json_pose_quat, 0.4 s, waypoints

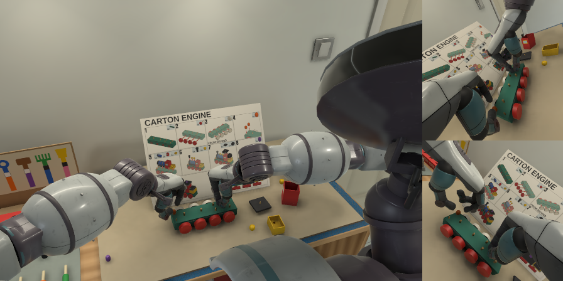R 645 31 67, -1 0 -100, 97 24 -1, 0, tips 21 50 153, 25 64 155, 9 56 79. L 661 183 66, 4 -6 -100, -71 70 -7, 9, tips 24 -38 133, 26 -79 135, 9 -54 93. Base. Camera -66 326 822, 78 -28 -56, -33 -94 2
{"right": {"position": [0.645, 0.031, 0.067], "rotation": [0.002, -0.618, -0.786, 0.002], "gripper": 0.000, "thumb": [0.021, 0.050, 0.153], "index": [0.025, 0.064, 0.155], "middle": [0.009, 0.056, 0.079]}, "left": {"position": [0.661, 0.183, 0.066], "rotation": [0.005, -0.383, 0.923, -0.037], "gripper": 0.009, "thumb": [0.024, -0.038, 0.133], "index": [0.026, -0.079, 0.135], "middle": [0.009, -0.054, 0.093]}, "base": [0.000, 0.000, 0.000]}

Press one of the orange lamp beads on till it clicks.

{"right": {"position": [0.645, 0.030, 0.065], "rotation": [0.002, -0.618, -0.786, 0.003], "thumb": [0.023, 0.058, 0.151], "index": [0.027, 0.055, 0.152], "middle": [0.009, 0.056, 0.080]}, "left": {"position": [0.661, 0.183, 0.070], "rotation": [0.004, -0.382, 0.923, -0.037], "thumb": [0.024, -0.037, 0.134], "index": [0.026, -0.080, 0.135]}}
